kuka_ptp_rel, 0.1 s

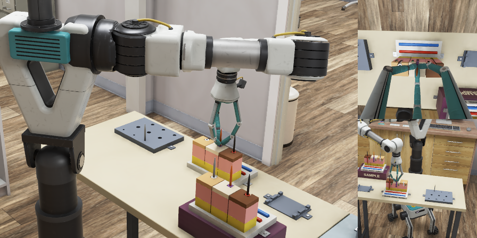R joints 92 84 -108 113 -96 74 2, 378 -383 115, 2 3 -100, -89 -46 -3, 3, tips 0 -8 200, 6 4 200, -7 4 200. Torso joints 471. Base. Camera -1150 -524 902, 89 16 -42, 19 -98 3

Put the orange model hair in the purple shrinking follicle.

PTP_REL {A1 0.02, A2 -0.05, A3 0.03, A4 0.01, A5 0.02, A6 0.05, A7 0.06}
GRIP(0.9)
SET_thumb({thumb_x 0.0, thumb_y -2.5, thumb_z 0.8})
SET_index({index_x 2.0, index_y 0.6, index_z 0.5})
SET_middle({middle_x -2.0, middle_y 1.0, middle_z 0.5})
